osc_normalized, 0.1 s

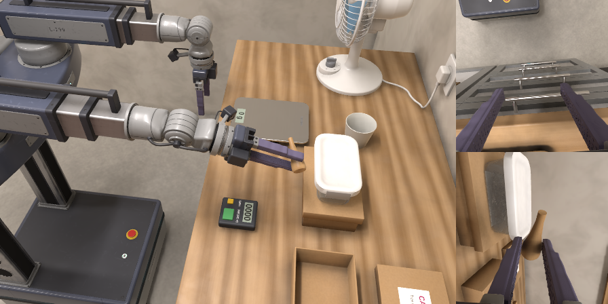R 777 -186 1077, 96 2 -29, 29 -11 95, 28. L 516 170 907, 0 0 -100, 0 100 0, 80. Camera 722 -734 1690, -10 67 -74, 99 14 0

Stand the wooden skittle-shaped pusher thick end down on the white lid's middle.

[0.037, 0.030, -0.001, 0.112, 0.000, -0.024, 0.36, 0.000, 0.000, 0.000, 0.000, 0.000, 0.000, -1.00]
